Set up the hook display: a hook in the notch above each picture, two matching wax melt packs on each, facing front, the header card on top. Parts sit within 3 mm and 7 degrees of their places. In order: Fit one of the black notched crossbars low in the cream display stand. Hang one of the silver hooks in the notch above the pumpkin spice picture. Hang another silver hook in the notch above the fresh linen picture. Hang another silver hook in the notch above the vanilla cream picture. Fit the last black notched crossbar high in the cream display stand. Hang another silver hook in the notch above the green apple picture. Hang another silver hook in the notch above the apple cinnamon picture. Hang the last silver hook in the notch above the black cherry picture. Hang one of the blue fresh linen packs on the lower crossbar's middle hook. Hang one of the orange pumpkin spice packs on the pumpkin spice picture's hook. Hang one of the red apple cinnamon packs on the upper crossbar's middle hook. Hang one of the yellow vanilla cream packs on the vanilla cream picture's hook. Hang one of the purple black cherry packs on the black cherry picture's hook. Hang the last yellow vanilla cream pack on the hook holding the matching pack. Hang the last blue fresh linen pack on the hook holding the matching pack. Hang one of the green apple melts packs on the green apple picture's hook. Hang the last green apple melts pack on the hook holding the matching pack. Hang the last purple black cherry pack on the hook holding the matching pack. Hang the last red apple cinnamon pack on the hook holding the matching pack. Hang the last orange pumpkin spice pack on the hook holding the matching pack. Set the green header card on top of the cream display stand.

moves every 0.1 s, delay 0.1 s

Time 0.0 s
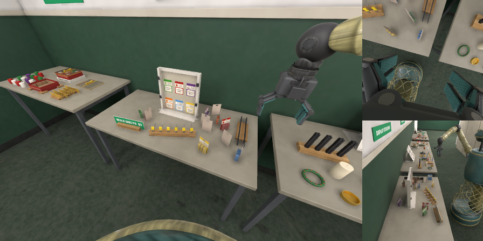C539 R586574346500600500590500457112e629479240 E525539

hold
B500500502
B500500508
B500500517
B500500525
R498500501 B500500533
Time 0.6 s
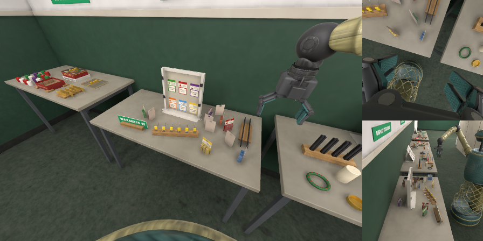C539 R586574346500600500590500457112e629479240 E525539

B500500541
R499500501 B500500547
R499500501 B500500554
B500500560
B500500565
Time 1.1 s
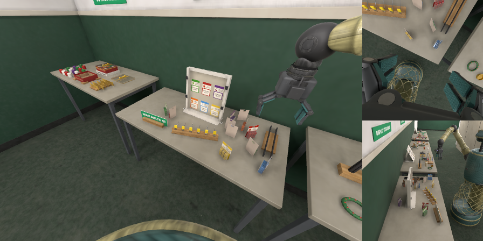C539 R586574347500600500590500457112e629479237 E525539

B500500569
R499500500 B500500574
B500500578
R498500501 B500500579
B500500580
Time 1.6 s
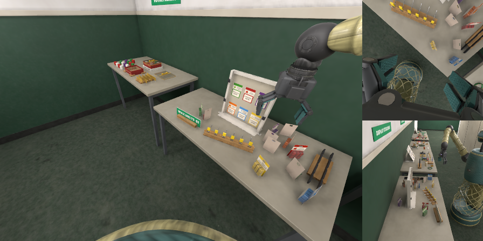C539 R586574347500600500590500457112e629479240 E525539

B500500581
B500500581
B500500579
B500500577
B500500574
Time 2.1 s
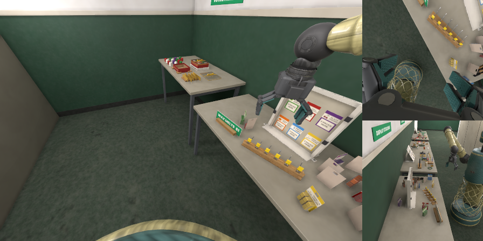C539 R585574347500600500590500457112e629479240 E525539

B500500571
B500500566
B500500561
R501499499 B500500555
B500500549
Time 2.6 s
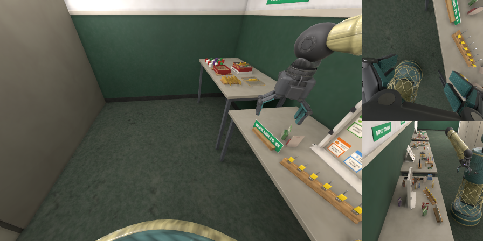C539 R585574347500600500590500457112e629479237 E525539

B500500542
B500500534
R500500499 B500500526
B500500518
B500500510
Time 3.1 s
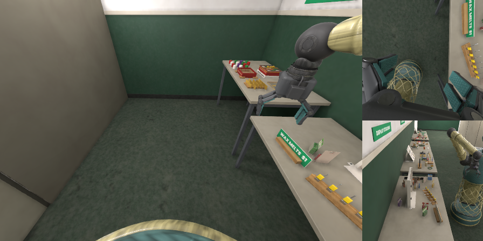C539 R586574346500600500590500457112e629479239 E525539

R501500499
hold
hold
hold
hold
B501500500
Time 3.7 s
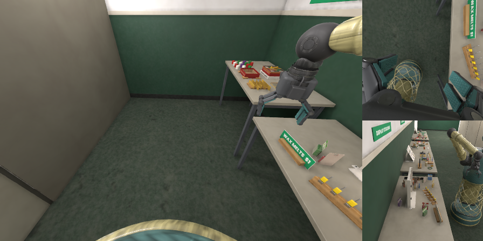C539 R586574346500600500590500457112e629479240 E525539

B505500500
B512500500
B519500500
B525500500
B531500501
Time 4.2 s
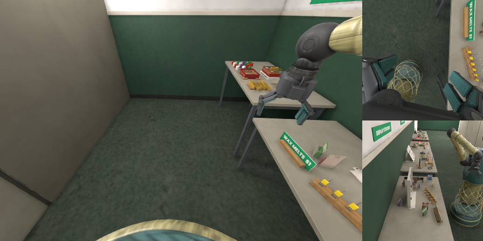C539 R586574346500600500590500457112e630479241 E525539

B536500501
B542500500
B548500500
B552500501
B557500501
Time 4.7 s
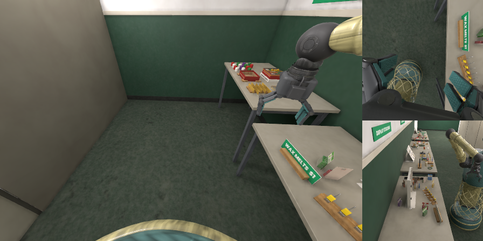C539 R586574346500600500590500457112e630479243 E525539

B561500500
B564500500
B567500501
B569500501
B570500501
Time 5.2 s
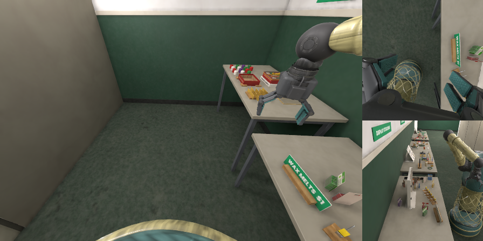C539 R586574346500600500590500457112e629479240 E525539

B570500501
B572500501
B571500501
B570500501
B568500501
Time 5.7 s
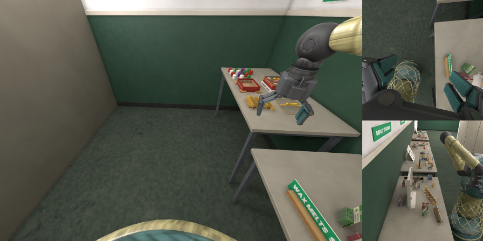C539 R586574346500600500590500457112e629479240 E525539

B566500501
B563500500
B560500500
B556500501
B552500501
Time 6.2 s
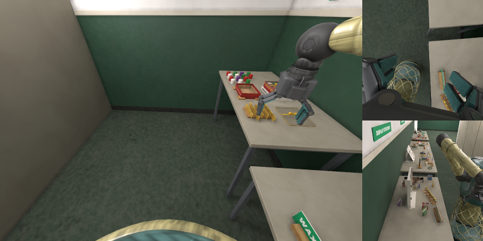C539 R586574346500600500590500457112e630479242 E525539

B548500500
B542500500
B536500501
B530500501
B524500500
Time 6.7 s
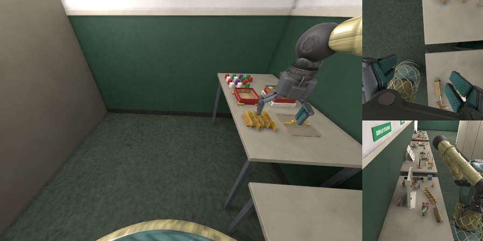C539 R586574346500600500590500457112e629479241 E525539

B518500500
B511500500
hold
hold
hold
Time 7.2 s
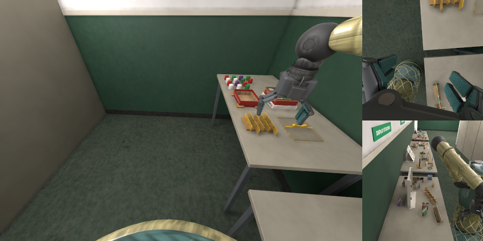C539 R586574346500600500590500457112e629479240 E525539

hold
hold
hold
hold
B500500499
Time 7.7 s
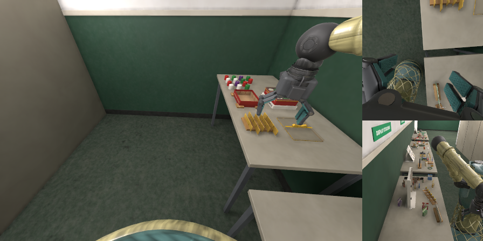C539 R586574346500600500590500457112e629479240 E525539

B500500495
B500500489
B500500482
B500500476
R501500499 B500500471
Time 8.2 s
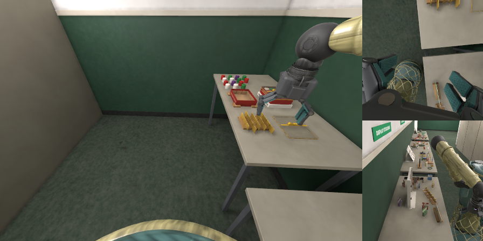C539 R586574346500600500590500457112e629479238 E525539

B500500465
B500500459
B500500454
B500500449
B500500444
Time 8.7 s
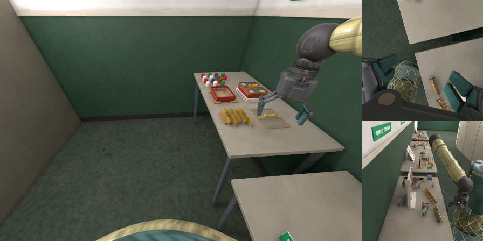C539 R587574346500600500590500457112e630479236 E525539

B500500439
B500500435
R500499499 B500500432
B500500429
B500500425
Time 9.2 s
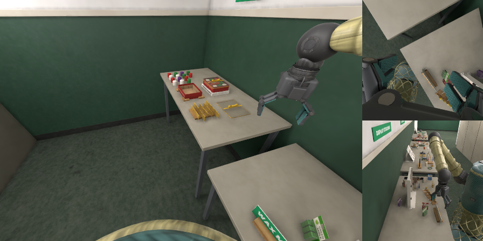C539 R587574346500600500590500457112e629479239 E525539

R500500500 B500500423
R500500500 B500500420
B500500419
B500500418
B500500417
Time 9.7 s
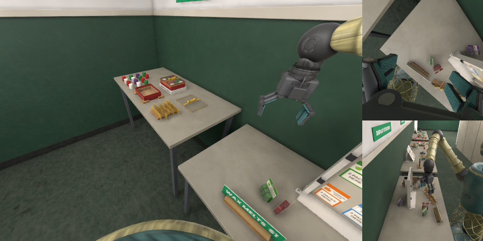C539 R587574346500600500590500457112e629479239 E525539

B500500417
B500500417
B500500417
B500500418
B500500420
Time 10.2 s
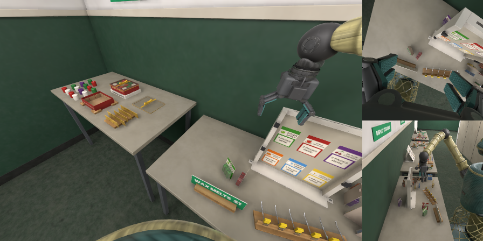C539 R587574346500600500590500457112e630479235 E525539

B500500422
B500500425
B500500427
B500500431
B500500434
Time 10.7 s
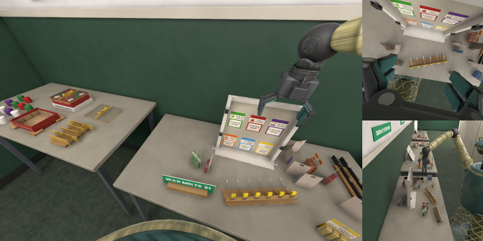C539 R587574346500600500590500457112e630479236 E525539

B500500438
B500500443
B500500448
R498500501 B500500452
B500500457
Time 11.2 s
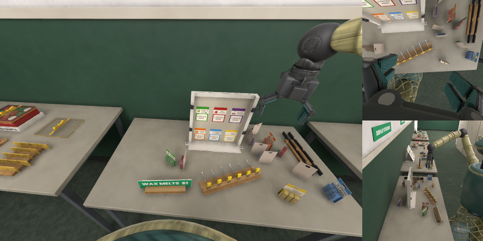C539 R587574346500600500590500457112e630479237 E525539

B500500463
B500500469
B500500474
B500500480
B500500487
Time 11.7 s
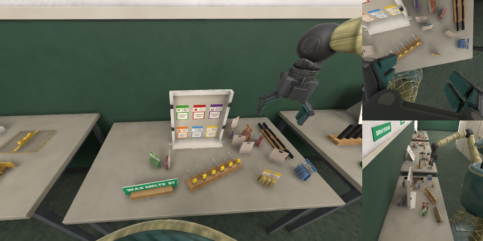C539 R586574346500600500590500457112e629479239 E525539

R498500501 B500500493
hold
hold
hold
E501501
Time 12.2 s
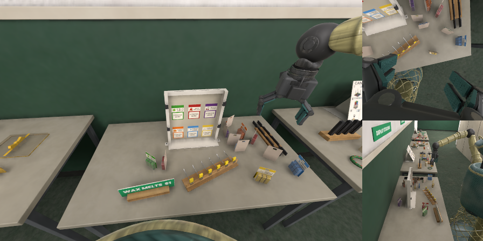C539 R586574346500600500590500457112e629479240 E525539

E512509
E527520
E535526
E527521
hold
hold
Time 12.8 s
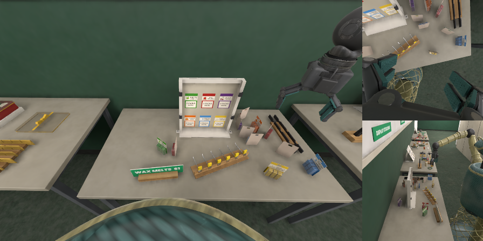C544 R601572335500600500584500446112e629477224 E533544

hold
hold
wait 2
R506505506500498500460
R514510514500495500460
R523517522500492500460
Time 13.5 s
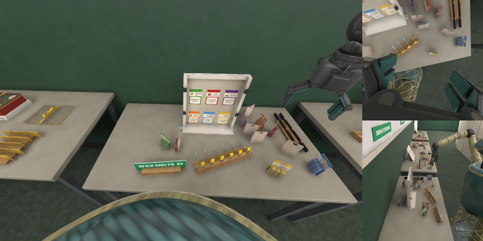C545 R604573336500600500585500447106e631478226 E533545

R529521528500490500460e516521524
R532523530500490500460e517524526
R533524531501490500471e515524526
R533524530501490499500e514524525
R533524531501490499500e512524526
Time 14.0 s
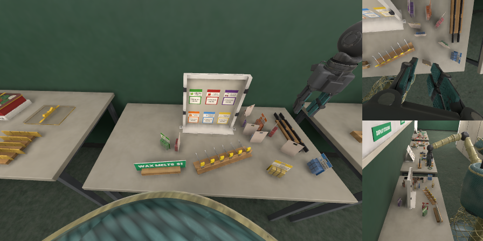C545 R618584350499600500592500462030e637488237 E533545

R533525531501491499500e510525527
R533525530500492499500e509525526
R534525529500492499500e508526526
R533526529501493499500e507526525
R531530527501494499500e507528525
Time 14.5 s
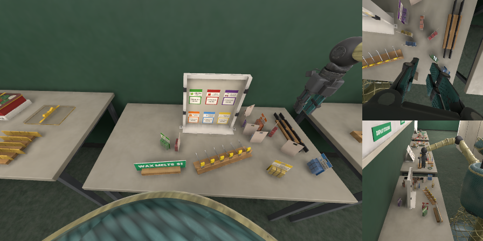C545 R637598366500600499598500478030e643503252 E533545

R530532526501495500500
R529534525501496500500
R528536524501496499500
R527537523501496499500
R527537523501497499500e503536524
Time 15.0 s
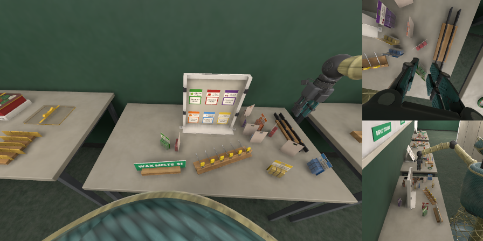C545 R654617380500600499599500488030e646520267 E533545

R526538523501497499500e502538524
R525539522501497500500e499538524
R524539521501497500500e496538526
R523538520501498499500e496540523
R519535517501498499500
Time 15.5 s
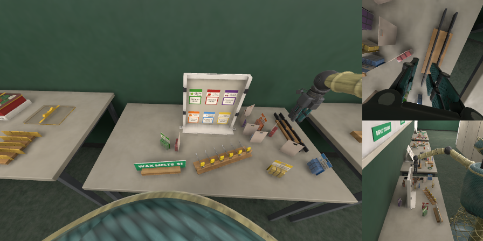C545 R670640393499600499600501494030e645545283 E533545

R514532512
R507523507
R502514503
R500506501
hold
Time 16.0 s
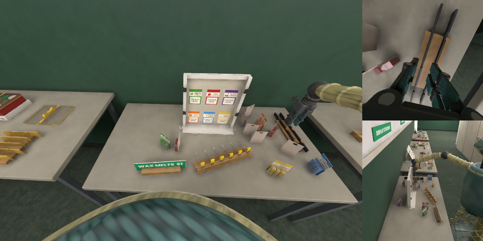C545 R675654398500600500600500496030e644555288 E533545

hold
hold
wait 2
R500499499
hold
hold
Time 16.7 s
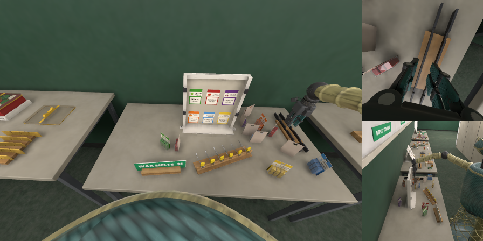C545 R675654397500600500600500496030e644555288 E533545

hold
R500508500
R500518499
R500525498
R500525499
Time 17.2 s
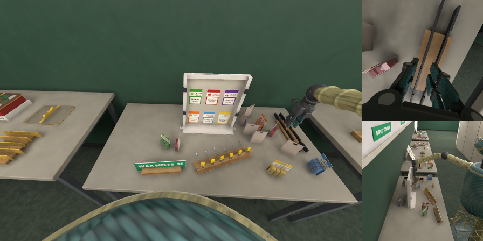C545 R675659397500600500600500496030e644559289 E533545

R499520499
R499513499
R500505500
hold
R499500500499500500500
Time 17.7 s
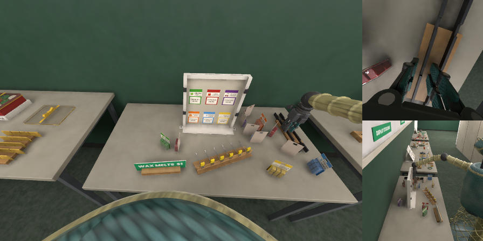C545 R675667397500600500600500496030e643562290 E533545

R499500500499500500470
hold
hold
hold
R500498500e502501497
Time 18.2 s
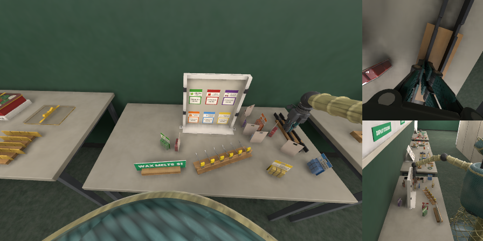C545 R675667397500600499600500496006e643563291 E533545

R500489500e503496495
R499478500
R496468502500501500500
R490462504499502500500
R482459506499504500500
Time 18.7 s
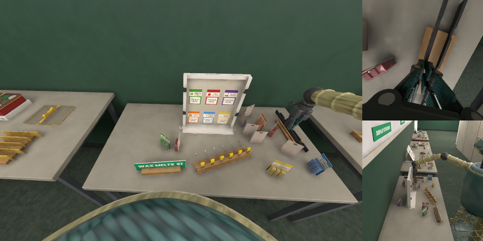C545 R674657397500600499600500495006e643555289 E533545

R475458507499506500500
R468460505499507501500e493472499
R463464502499509501500e494472496
R459470498499510501500e493469494
R455474495499510501500e492469494
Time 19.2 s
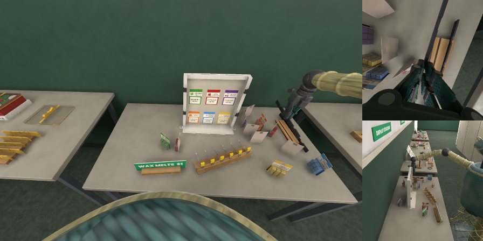C545 R660637400499600498599500483006e640542288 E533545

R452479493500511501500e493470493
R452484490500512501500
R452489488500513502500
R450492486501513502500
R450495485501512501500e490475493
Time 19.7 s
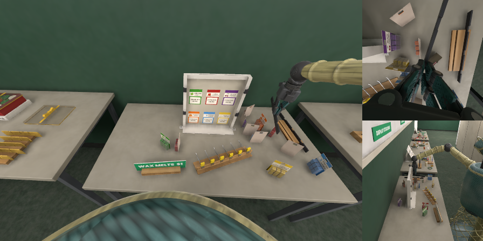C545 R631627395497600499591502459006e634521283 E533545

R451496484501512500500e488476495
R451499484501513501500e485476497
R450500485501513501500e483477499
R450501485501513501500
R450501486501514501500
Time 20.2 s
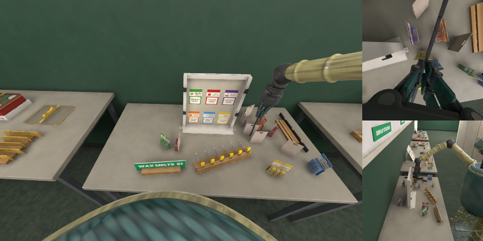C545 R603626386497600503579504438006e624507282 E533545

R451500488501516500500
R450499491501517500500e467479508
R452499494501517500500
R456499496501517501500
R459499499501517501500
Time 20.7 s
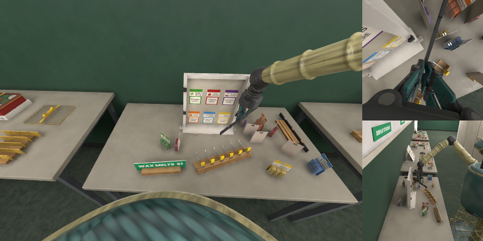C545 R576626381499600506555505417006e605495286 E533545

R461499502501517500500e463487511
R465498505501517500500e464490511
R468498507501517500500e464492510
R471497510502517500500
R473497512502517500500
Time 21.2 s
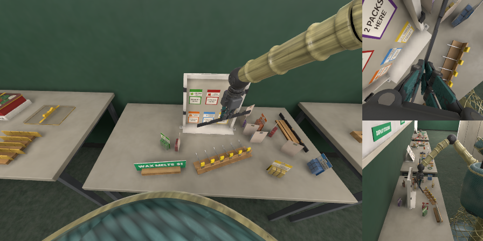C545 R556625384501600508525507403006e584489292 E533545

R476497514501517500500
R480498516501516500500
R487501520501511500500e481508512
R493503523501507500500e491513514
R498504520
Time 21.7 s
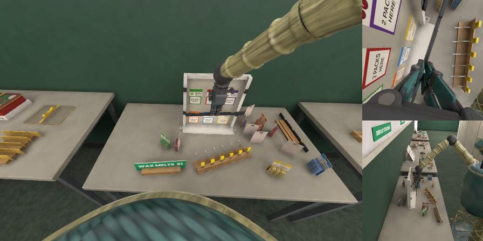C545 R546625393504600509497509400006e571492299 E533545

R499503514501501500500
R500501507
hold
R500499500
hold
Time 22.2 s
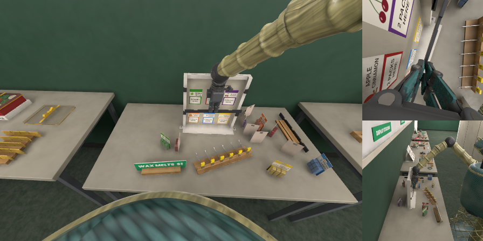C545 R546626398504599510495510401006e569494301 E533545

R499499501
R499499505500500501500
R499500510
R499501512
R499502511
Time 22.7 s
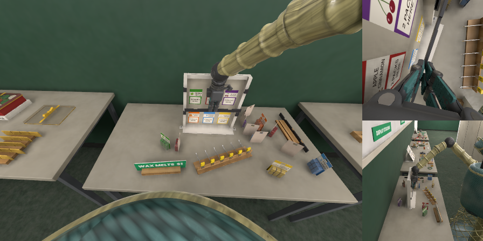C545 R545626401503600510495510401006e570496303 E533545

R500504506
R500506502
R498505501
R496503502
R497504502500500501500
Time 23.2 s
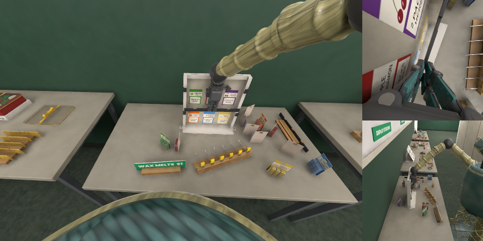C545 R545629404503600509495509401006e569499305 E533545

R499506502501500503500
R500509501
R500510501
R500510501
R500510501
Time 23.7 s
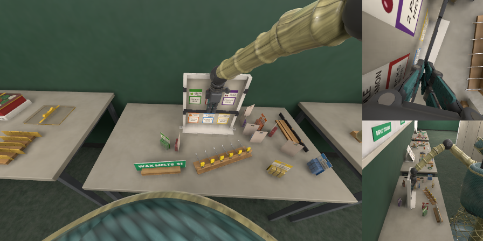C545 R545633404500600509495509401006e571502307 E533545

Re505506503
R500505500
R500503500500500501500
R501503500
hold
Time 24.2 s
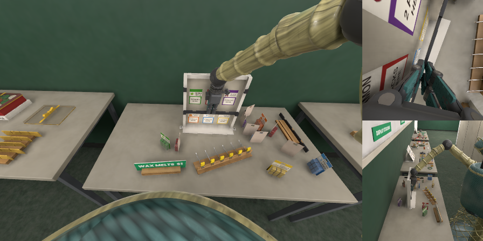C545 R545634404500600509495509401006e572503307 E533545

hold
R501501500
R501500500500500501510
R501499500500500501506
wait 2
R499499499
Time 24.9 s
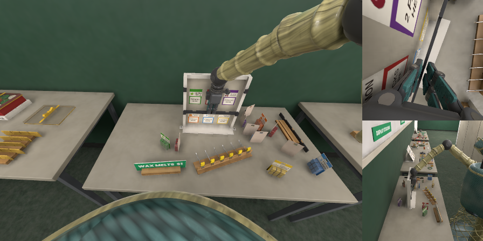C545 R545634404499600509495509401012e573503307 E533545

R499491499
R500483496
R500484487
R499490478500499499500
R499496475500493499500
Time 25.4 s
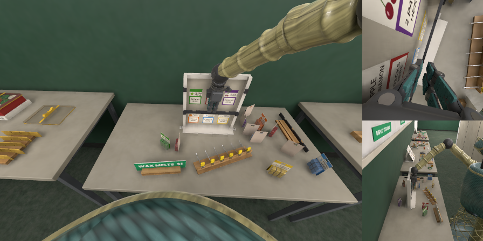C545 R545628400499600509495509401012e573496302 E533545

R500499476500487499524
R502501480499479498500
R503500486499471497500e523500494
R502500488500468497500e526503495
R503500489500468497500e525504494
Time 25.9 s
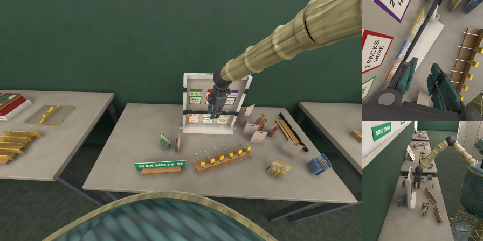C545 R545628389500600509533509406036e582493297 E533545

R503501488501468497500e525505494
R503501489501468497500e525505494
R503501490501468497500e526506494
R503501490502468498500e527508493
R503501490502468498500e528509492
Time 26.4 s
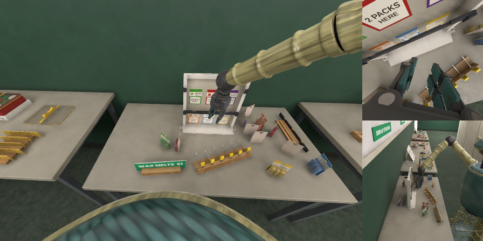C545 R547628383499599512583507444036e596497293 E533545

R503501490502468498500
R504502491502468499500
R503502491503468500500
R504502491503468500500e534518492
R503502491503468500500e536522492
